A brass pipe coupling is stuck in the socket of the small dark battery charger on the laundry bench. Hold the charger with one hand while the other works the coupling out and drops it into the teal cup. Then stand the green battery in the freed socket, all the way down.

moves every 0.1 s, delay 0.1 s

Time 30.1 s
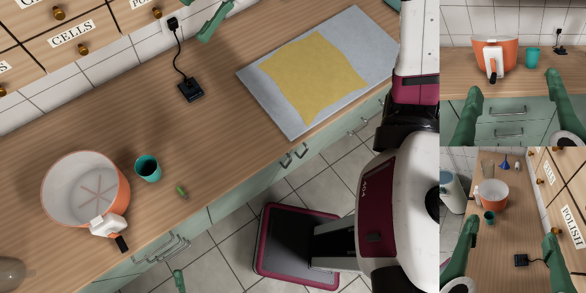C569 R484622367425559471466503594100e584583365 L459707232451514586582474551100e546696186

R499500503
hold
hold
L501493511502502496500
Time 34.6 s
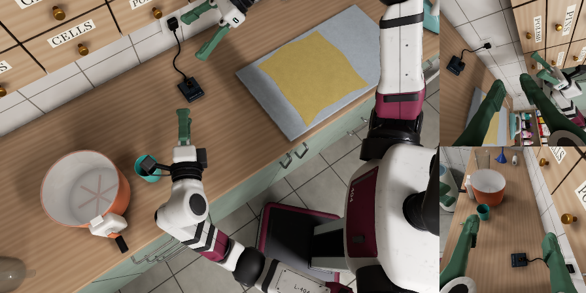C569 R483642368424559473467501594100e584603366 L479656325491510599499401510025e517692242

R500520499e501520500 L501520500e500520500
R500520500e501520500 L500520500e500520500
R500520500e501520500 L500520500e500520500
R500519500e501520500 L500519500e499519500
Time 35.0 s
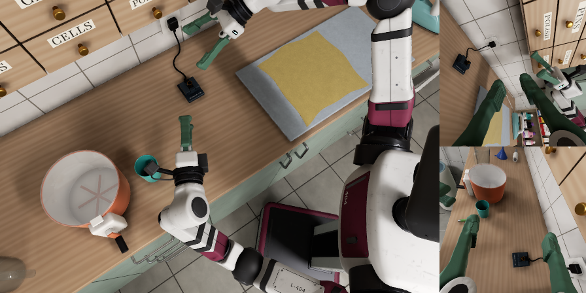C569 R483651368424559473467501594100e584612366 L479665325491510599499401510025e517701242

R500520500e501520500 L500520500e500520500
R500520500e501520500 L500520499e500520500
R500521499e501520500 L501520499e500520500
R500519499e501520500 L501519500e500519500
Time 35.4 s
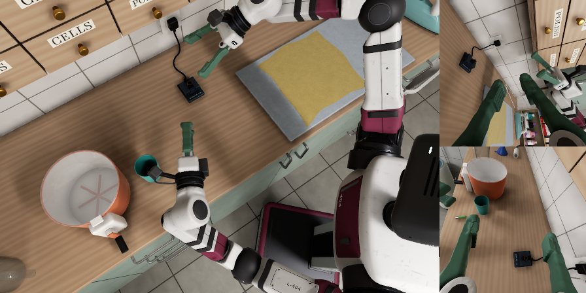C569 R483659368424559473467501594100e584619366 L479673325491510599499401510025e517708242

R500519500e501520500 L500520500e500519500
R500518500e501520500 L500519500e499519500
R500521500e501521500 L500520500e500520500
R500521500e501521500 L500520500e500520500
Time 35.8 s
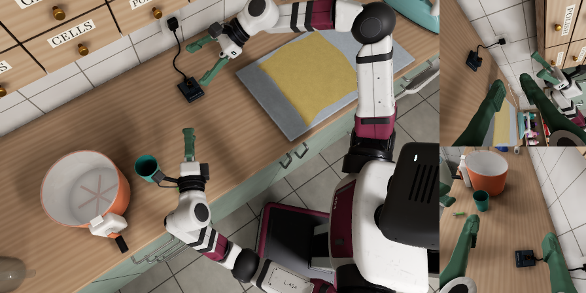C569 R483668368424559473467501594100e584628366 L479682325491510599499401510025e517717242

R500521500e501521501 L500521500e500520500
R500520500e501520500 L500521500e500520500
R501519500e501520500 L500520500e500520500
R501519500e501520500 L500519499e499519500
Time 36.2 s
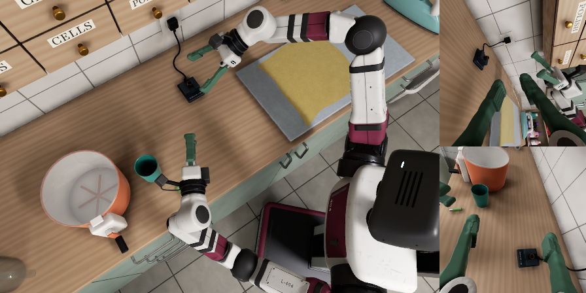C569 R483678368424559473467501594100e584639366 L479692325491510599499401510025e517728242

R500519500e500520500 L501518499e499519500
R500518499e500519499 L501518500e499519500
R500516499e501519499 L500516500e498517500
R500512500e501516499 L500512500e497513500
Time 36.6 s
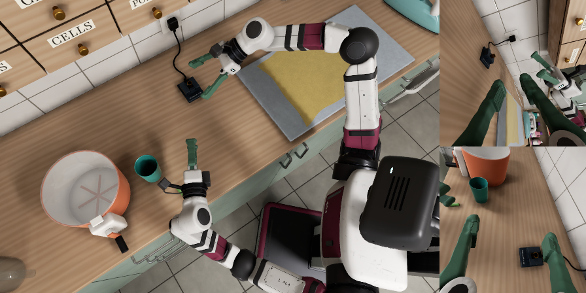C569 R483686368424559473467501594100e584648366 L479700325491510599499401510025e516736242

R500507500e500510499 L500507500e498508500
hold
hold
hold
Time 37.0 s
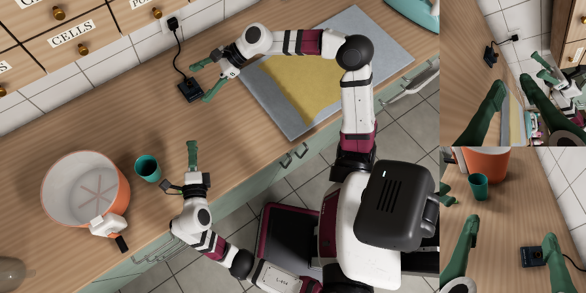C569 R483689368424559473467501594100e584650365 L479703325491510599499401510025e516738242

hold
hold
R500500500
R502496501500500501500
R506490502500498503500
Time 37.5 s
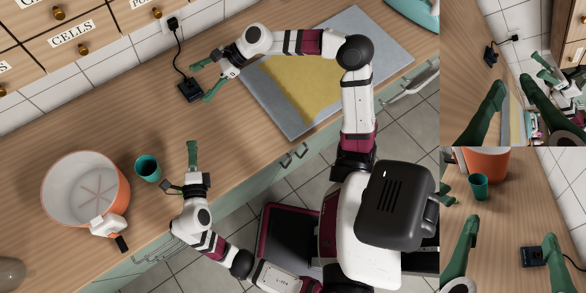C569 R483689368424559472467501594100e584650365 L479703325491510599499401510025e516738242

R510484503500497504500
R515480505500496505500
R519477507500495506500
R523475509500495507500
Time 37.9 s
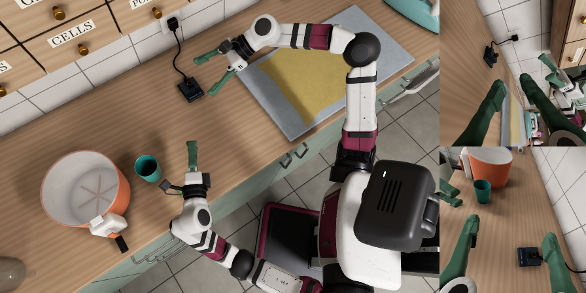C569 R489680370421552468461498592100e592654371 L479703325491510599499401510025e516738242

R527477511500495507500
R530482514500494506500
R530489517500495505500
R528497519500496504500
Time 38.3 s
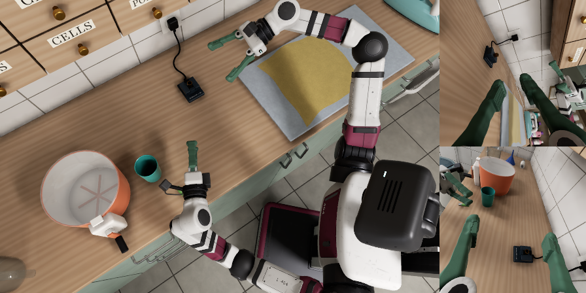C569 R502671376419544462455493589100e602665380 L479703325491510599499401510025e516738242

R524506520500496503500
R518515520499497501500
R509524518498498498500e491547517
R500530514497498496500e480546513
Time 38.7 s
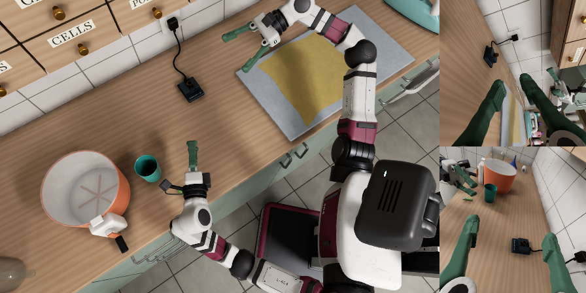C569 R510677385419541458452493587100e602685389 L479703325491510599499401510025e516738242

R491534508497498494500
R482536500496499492500
R474534492496498490500
R469531485497498489500
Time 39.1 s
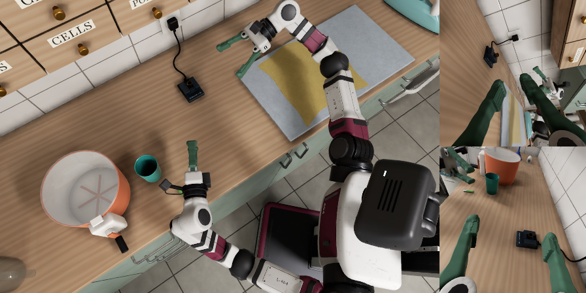C569 R504691387424546454450503586100e592698391 L479703325491510599499401510025e516738242

R466528479498498488500
R467524473498497487500
R469518469499497487500
R472513467501497488500
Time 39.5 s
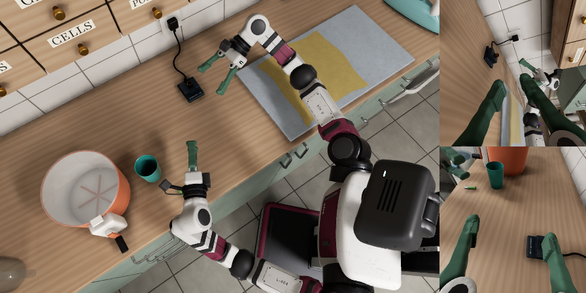C569 R489702376436557448447516583100e569708387 L479703325491510599499401510025e516738242

R476509468502497489500 L500500499
R481506470502498490500
R486503474502498492500
R490502479502499494500
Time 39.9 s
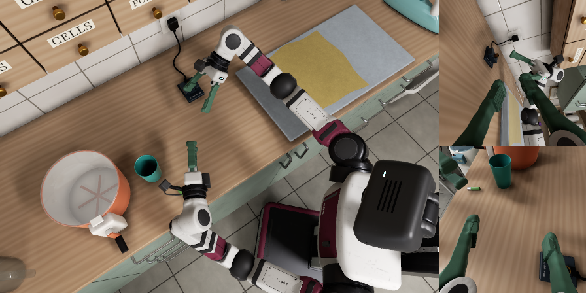C569 R478706361450568447447524581100e549706376 L479703325491510599499401510025e516738242

R494501486501499496500
R497500493501499498500
R499500498
hold
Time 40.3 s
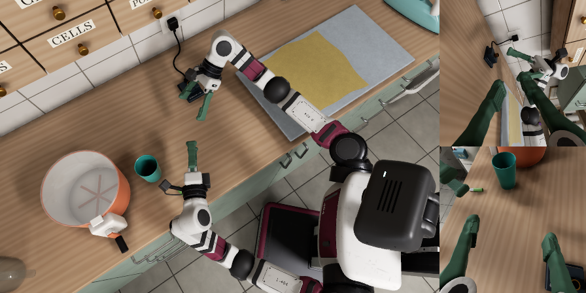C569 R476706357453571448447525581100e546705373 L479703325491510599499401510025e516738242

hold
R497502514501502502474 L500501506
R494504530503503505500 L500502514
R492507542504504507500 L499502522500500499500
R491508548505505509500 L499502528
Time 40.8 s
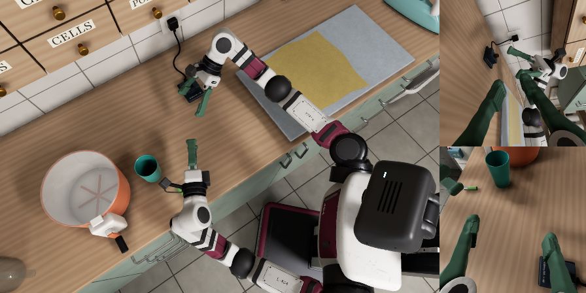C569 R475708366448570451448520583098e548704375 L479704329491510599499401510025e517737246

R491509550506505509500 L498504531
R492511549507506509500 L498504531499500500500
R493515542506505509500 L498503528
R495519534505503507500 L499502525500500499500
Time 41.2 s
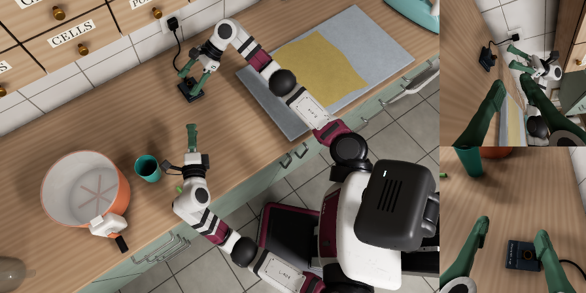C569 R471712387436566461453506588074e551700377 L478705343492511599498401511025e518731253

R496523520504502504500 L499502520
R497522507502501502500 L499502515
R499514501 L499501508
hold
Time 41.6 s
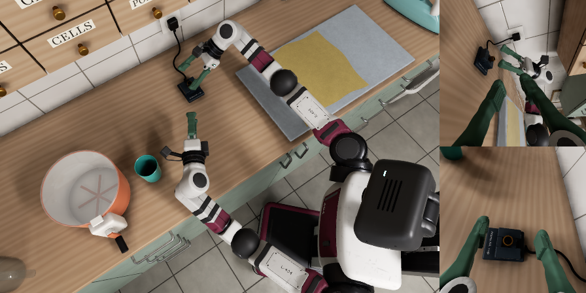C569 R470722395432564465454500589074e551704378 L477706351492511599498401511025e518726257

L500499499
hold
hold
R500500500
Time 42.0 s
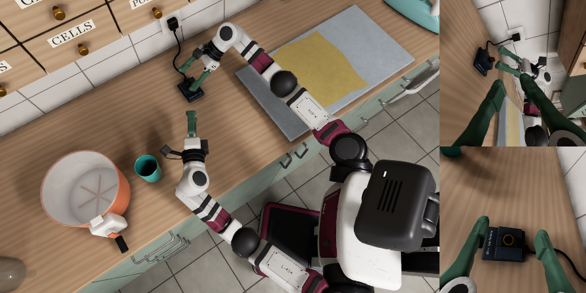C569 R470722394432564465454500589074e551704378 L477706351492511599498401511025e518726257

R498505498500501500506
R493515496500503500500
R492522495500503500500
R494523497500503500500
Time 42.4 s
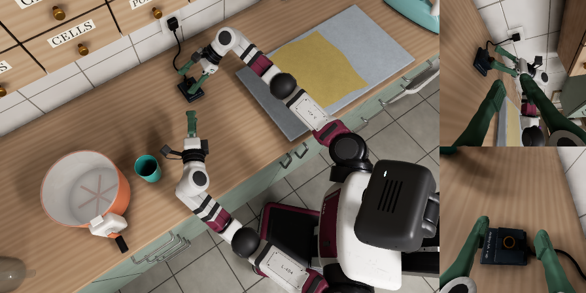C569 R468728393431564467457500590078e552709377 L477706351492511599498401511025e518726257

R497520499
R499515499
R500510499
hold
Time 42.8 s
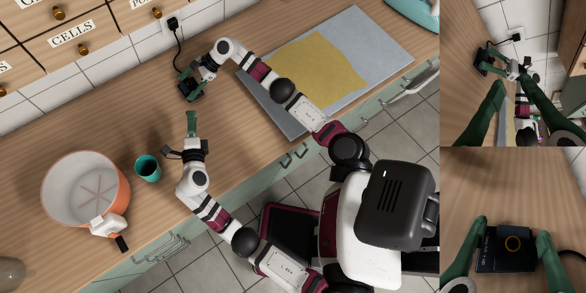C569 R467735393430564468459500591080e552714377 L477706351492511599498401511025e518726257

hold
R500501500500500500460
R500501500500500500460
R500501500500500500460
hold
R500500500501500500460
